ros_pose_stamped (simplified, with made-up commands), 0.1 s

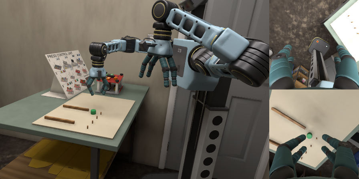R 515 -35 925, -2 -1 -100, -97 -25 2, 41, tips 19 -29 131, 19 29 131, -19 29 131, -19 -29 131. L 302 302 1091, 0 0 -100, 48 -88 0, 112, tips 19 66 131, 19 -66 131, -19 -66 131, -19 66 131. Base. Camera 491 946 1237, -17 -95 -28, -99 15 9
right_pose: {position: {x: 0.5153, y: -0.0348, z: 0.9246}, orientation: {x: 0.790, y: -0.613, z: -0.004, w: 0.008}}
right_gripper: {position: 0.0410}
right_thumb: {thumb_x: 0.0185, thumb_y: -0.0287, thumb_z: 0.1308}
right_index: {index_x: 0.0186, index_y: 0.0285, index_z: 0.1313}
right_middle: {middle_x: -0.0186, middle_y: 0.0287, middle_z: 0.1310}
right_ring: {ring_x: -0.0186, ring_y: -0.0292, ring_z: 0.1308}
left_pose: {position: {x: 0.3015, y: 0.3016, z: 1.0912}, orientation: {x: 0.969, y: 0.246, z: 0.000, w: 0.001}}
left_gripper: {position: 0.1117}
left_thumb: {thumb_x: 0.0186, thumb_y: 0.0661, thumb_z: 0.1311}
left_index: {index_x: 0.0186, index_y: -0.0661, index_z: 0.1310}
left_middle: {middle_x: -0.0186, middle_y: -0.0661, middle_z: 0.1310}
left_ring: {ring_x: -0.0186, ring_y: 0.0661, ring_z: 0.1310}
base: {forward: 0.0000, left: 0.0000, turn_left: 0.000}

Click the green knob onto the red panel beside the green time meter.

right_pose: {position: {x: 0.5289, y: 0.0040, z: 0.8819}, orientation: {x: 0.753, y: -0.658, z: -0.002, w: 0.000}}
right_gripper: {position: 0.0412}
right_thumb: {thumb_x: 0.0185, thumb_y: -0.0285, thumb_z: 0.1309}
right_index: {index_x: 0.0186, index_y: 0.0283, index_z: 0.1315}
right_middle: {middle_x: -0.0186, middle_y: 0.0282, middle_z: 0.1310}
right_ring: {ring_x: -0.0186, ring_y: -0.0286, ring_z: 0.1308}
left_pose: {position: {x: 0.3013, y: 0.3017, z: 1.0910}, orientation: {x: 0.969, y: 0.246, z: -0.001, w: 0.001}}
